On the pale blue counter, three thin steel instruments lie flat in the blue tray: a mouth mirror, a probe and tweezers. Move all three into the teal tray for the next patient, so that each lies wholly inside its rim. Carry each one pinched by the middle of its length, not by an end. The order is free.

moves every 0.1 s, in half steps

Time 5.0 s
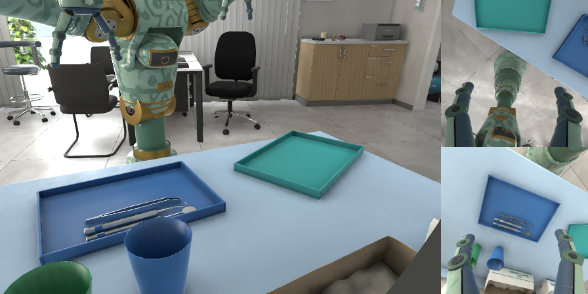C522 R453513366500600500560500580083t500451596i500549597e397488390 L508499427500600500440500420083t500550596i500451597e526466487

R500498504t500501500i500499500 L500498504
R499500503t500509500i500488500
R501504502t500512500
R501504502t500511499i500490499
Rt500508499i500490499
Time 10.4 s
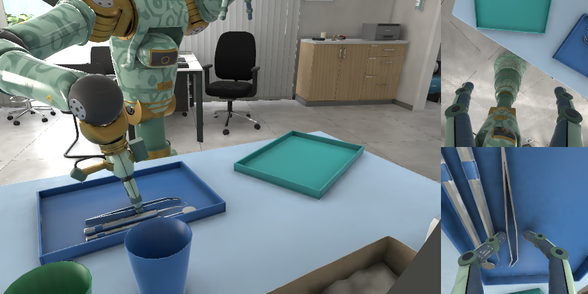C522 R467568356518598510451500587018t500485597i500514597e407516387 L508499427500600500440500420083t500550596i500451597e526465487

hold
R500500504t500505500i500495500
hold
Rt500505500i500495500
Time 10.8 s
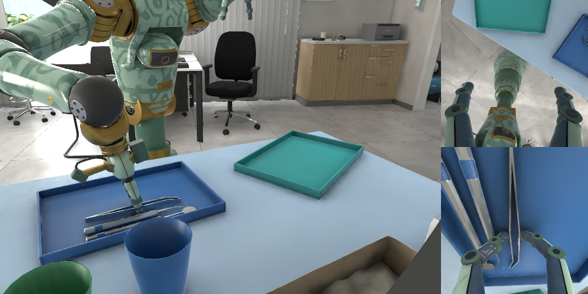C522 R467568356518598510451500587011t500489597i500511597e407516387 L508499427500600500440500420083t500550596i500451597e526465487

Rt500505500i500495500
Rt500503500i500499500
Rt500505498i500493497
R499502503t500509495i500487493
Ri500487494
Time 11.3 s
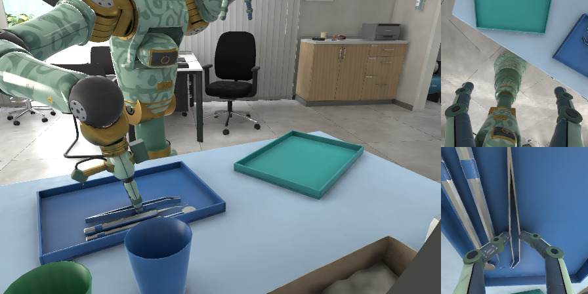C522 R467568356518598510451500587007t500491596i500509596e407516387 L508499427500600500440500420083t500550596i500451597e526465487

hold
hold
R500482504 L501496508
R502464506 L503492512
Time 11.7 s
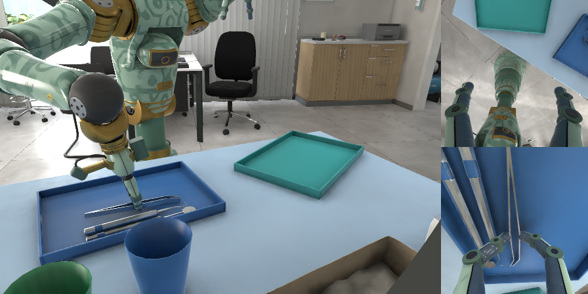C522 R467566356518598510451500587007t500491596i500509596e407515387 L508499428500600500440500420083t500550596i500451597e526465488

R519450514500498500500t500506498i500492497 L506488519
R539448525497494499500t500504499i500494498 L509484527
R566464540497490497500 L513480536
R586486551497488497500 L514478540
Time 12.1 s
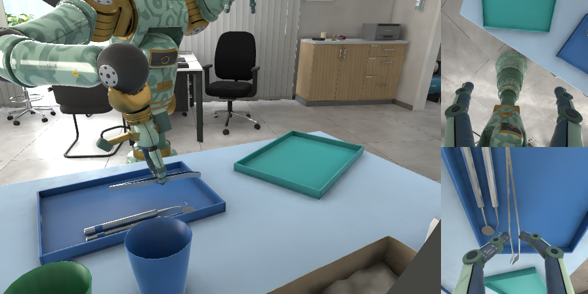C522 R478558362519598510446502584008t500490596i500509596e411515386 L510495433500600500440500420083t500550596i500451597e528464492

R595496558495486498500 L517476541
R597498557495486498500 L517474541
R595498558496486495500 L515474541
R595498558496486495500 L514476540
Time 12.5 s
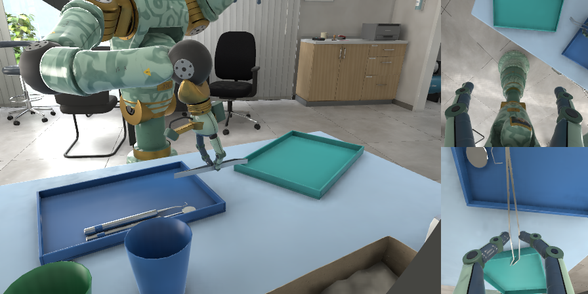C522 R499558374520598509438506578008t500490596i500509596e427520386 L514490441500600500440500420083t500550596i500451597e530463500

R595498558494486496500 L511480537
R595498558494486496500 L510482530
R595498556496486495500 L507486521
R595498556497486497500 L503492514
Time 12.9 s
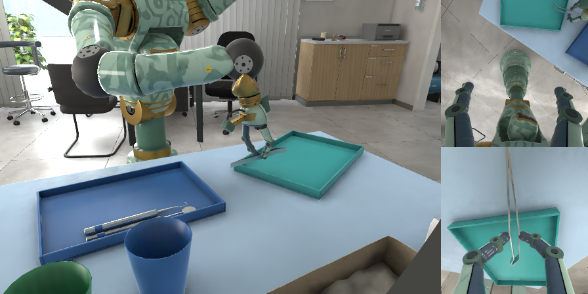C522 R520558386522597508430510571008t500490596i500509596e446522390 L516487447500600500440500420083t500550596i500451597e531462505

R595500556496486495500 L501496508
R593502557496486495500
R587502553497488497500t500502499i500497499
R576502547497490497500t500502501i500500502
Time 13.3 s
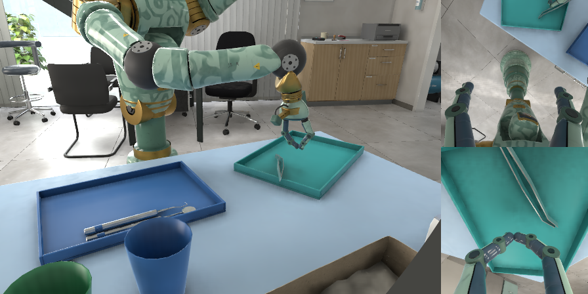C522 R540558398523597508424513563000t500494595i500504595e465520400 L516486447500600500440500420083t500550596i500451597e531462506

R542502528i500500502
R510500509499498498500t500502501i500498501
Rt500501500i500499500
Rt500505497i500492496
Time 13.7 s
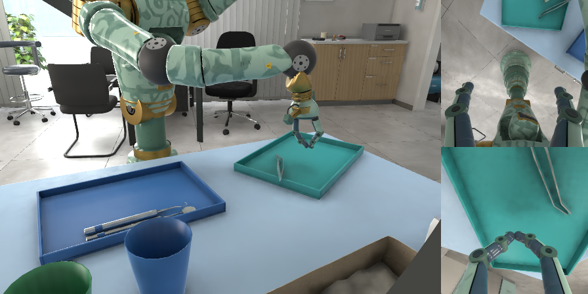C522 R544559400524597507423514562000t500495596i500504597e471519405 L516486447500600500440500420083t500550596i500451597e531462506

Rt500509495i500487493
R496496502500502500500t500507497i500489495
R496492502500506500500t500503499i500495498
R494488500500514500500
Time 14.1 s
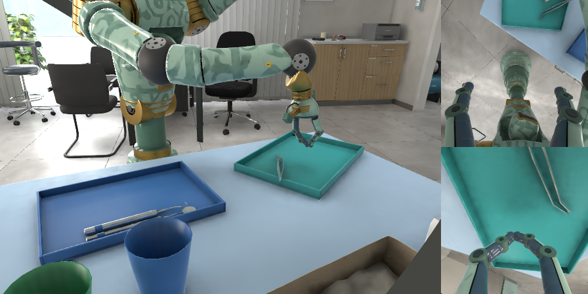C522 R544558399524597507424514563000t500496596i500503596e470519404 L516486447500600500440500420083t500550596i500451597e531462506

R491490499500522500500t500499499i500500499
R491492499501528502500t500493500i500507500
R491494499503534501500t500490501i500510501
R490496498503538501500t500492501i500510501
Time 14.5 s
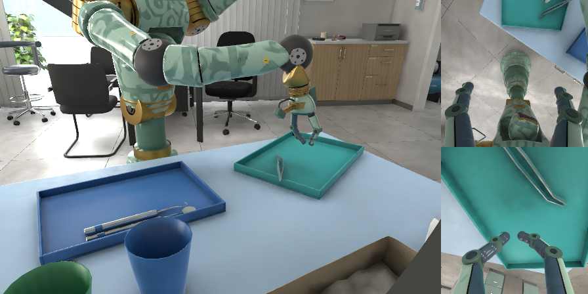C522 R542557399525597502441513580011t500488596i500510597e469520403 L516486447500600500440500420083t500550596i500451597e531462506

R488498498503538501500
R488498498501538502500i500503500
R491498499501538502500
R491498499502538499500
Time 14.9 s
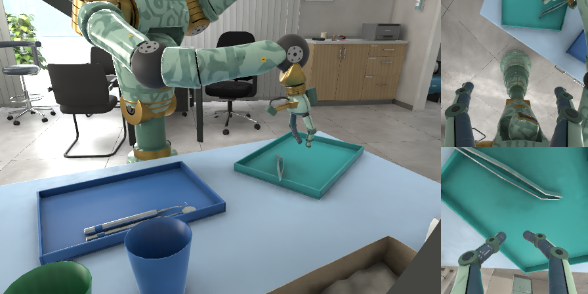C522 R541557398523597496467511594018t500486597i500514597e468521403 L516486447500600500440500420083t500550596i500451597e531462506

R491498499502538499500
R490498498503538501500
R490500498503538501500
R490500498502538499500
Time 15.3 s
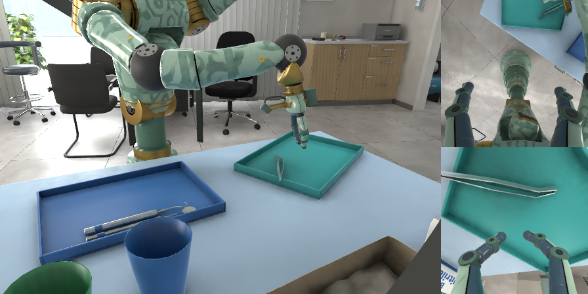C522 R539557397521597492495510599018t500486597i500514597e467522402 L516486447500600500440500420083t500550596i500451597e531462506

R490498498502538499500
R490496498502538499500
R490498498502538499500
R488498498502538499500
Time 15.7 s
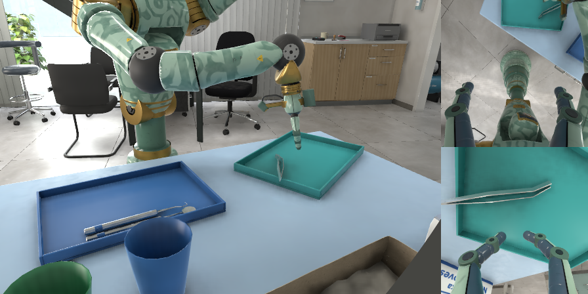C522 R538557396519597487524508597018t500486597i500514597e467523403 L516486447500600500440500420083t500550596i500451597e531462506

R490498498502536499500
R490498498502538499500
R490498498502538499500
R491498499502538499500
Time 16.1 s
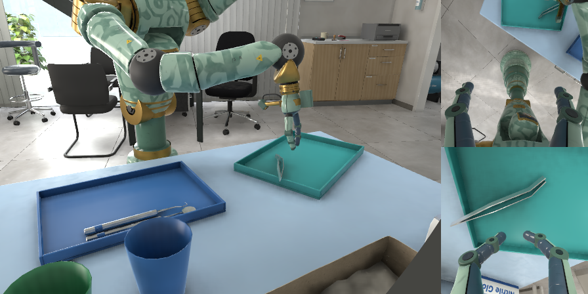C522 R536557395515598484550507586018t500486597i500514597e466524403 L516486447500600500440500420083t500550596i500451597e531462506

R491498499502538499500
R490498498502538499500
R490498498502538499500
R490498498502538499500
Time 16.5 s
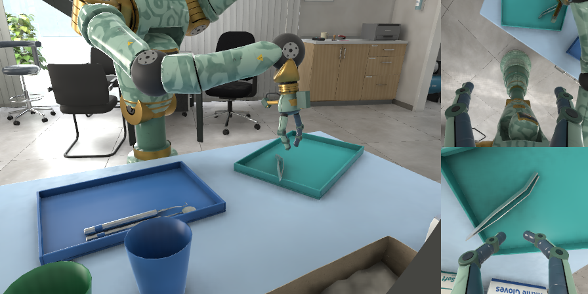C522 R534557394510598482573505568018t500486597i500514597e467525404 L516486447500600500440500420083t500550596i500451597e531462506

R490498498501538497500
R490500498501538497500
R490500498501536497500
R490498498499536498500
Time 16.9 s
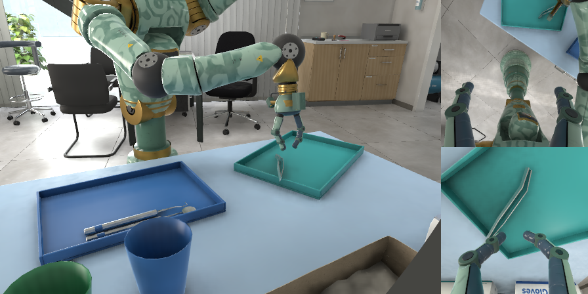C522 R533557393507598480589503545018t500486597i500514597e467526405 L516486447500600500440500420083t500550596i500451597e531462506

R490498498499538498500
R490498498501538497500
R490498498502538499500
R490498498501538497500
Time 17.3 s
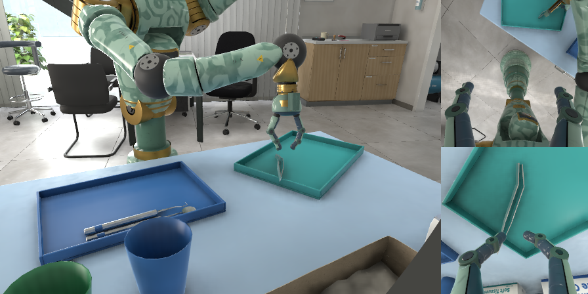C522 R531557392502598479598502518018t500486597i500514597e468526406 L516486447500600500440500420083t500550596i500451597e531462506

R490498498499538498500e505494502
R490498498499536498500
R492498497499534498500
R492498497499530498500
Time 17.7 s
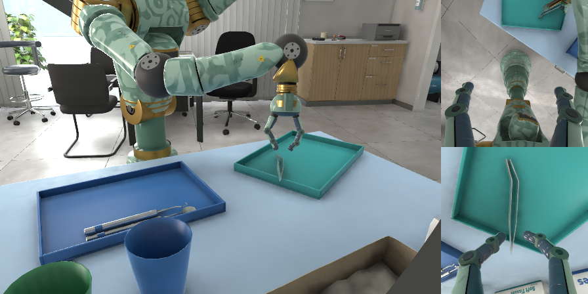C522 R530557392498598479600501494018t500486597i500514597e468526406 L516486447500600500440500420083t500550596i500451597e531462506

R493498499499522498500
R494498500502514499500
hold
R498498501500502500500
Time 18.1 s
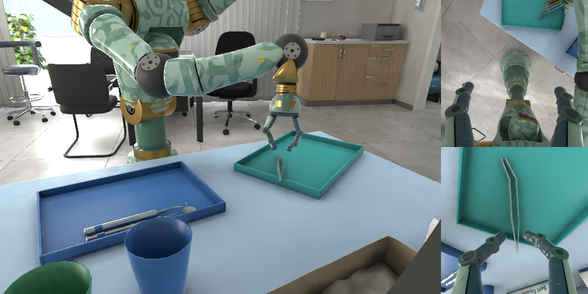C522 R529557391496598480598500482018t500486597i500514597e468526406 L516486447500600500440500420083t500550596i500451597e531462506

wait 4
R496498502
R496498500
hold
R496498502
hold
hold
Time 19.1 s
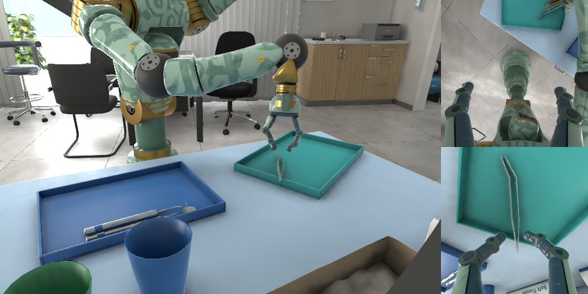C522 R529557391496598480598500482018t500486597i500514597e468526406 L516486447500600500440500420083t500550596i500451597e531462506

R499506503
R500516506
R500524506
R500526506499498498500
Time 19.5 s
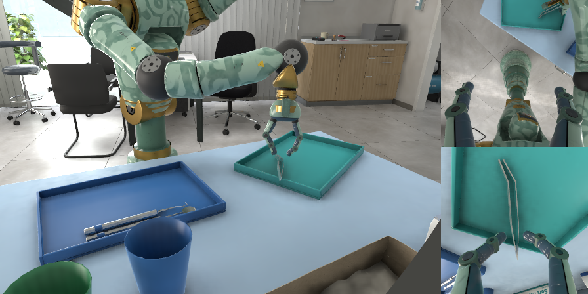C522 R529560392496598480598500482018t500486597i500514597e468527407 L516486447500600500440500420083t500550596i500451597e531462506

R500524504
R497520503
R497516503
R498514501
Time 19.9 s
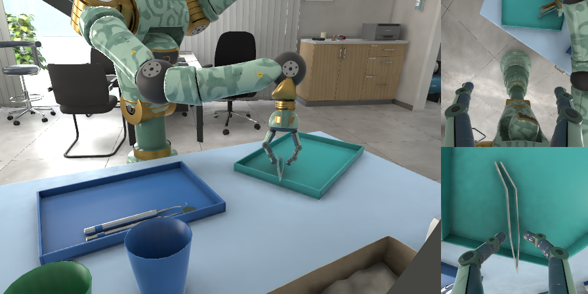C522 R529565392497598479599500483018t500486597i500514597e468530408 L516486447500600500440500420083t500550596i500451597e531462506

R498510501
hold
hold
Rt500506500i500495500
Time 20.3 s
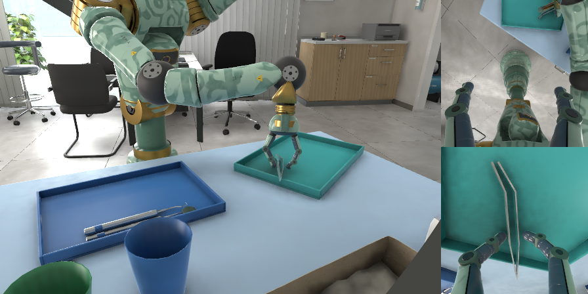C522 R530566392497598479599500483017t500486597i500514597e468530408 L516486447500600500440500420083t500550596i500451597e531462506

hold
Rt500506500i500495500
Rt500503500
R496498502t500505498i500493497
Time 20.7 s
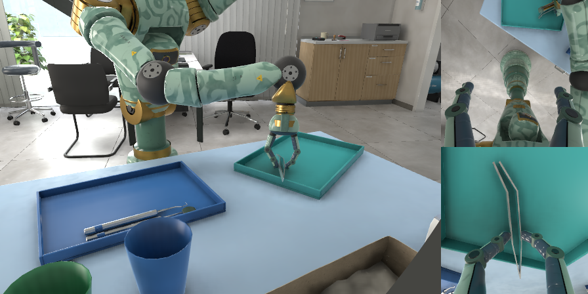C522 R530566392497598479599500483010t500490597i500511597e468530408 L516486447500600500440500420083t500550596i500451597e531462506

Rt500509495i500487494
Rt500509495i500487494
Rt500510496i500487495
Rt500509496
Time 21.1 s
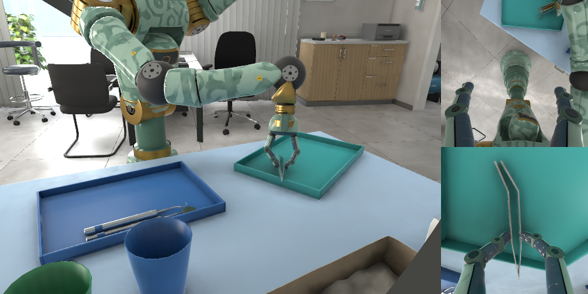C522 R529566392497598479599500483008t500491596i500510597e468530408 L516486447500600500440500420083t500550596i500451597e531462506

hold
Ri500487494
R498492501
R498478501
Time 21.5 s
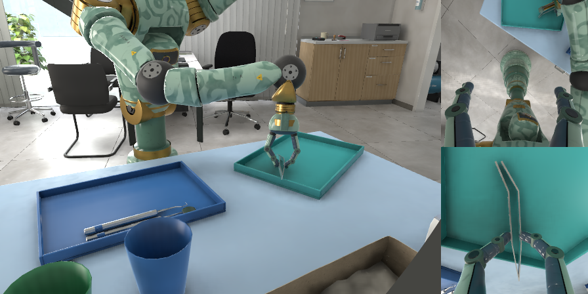C522 R529565392497598479599500483007t500492596i500510597e468530408 L516486447500600500440500420083t500550596i500451597e531462506

R499466503500498500500
R499464503501488502500
R502470504501478502500
R504480505501470502500
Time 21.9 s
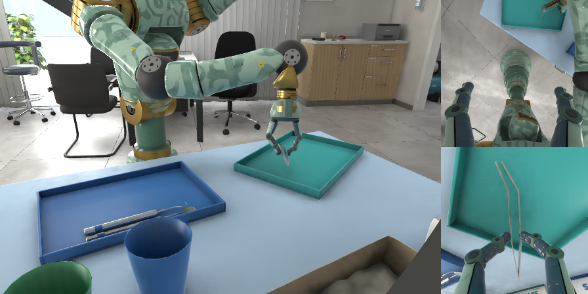C522 R530559392498598480600501494007t500491596i500510597e468527407 L516486447500600500440500420083t500550596i500451597e531462506

R504488505501464502500
R504494505503462501500
R504496505503462503500
R504498505502464504500
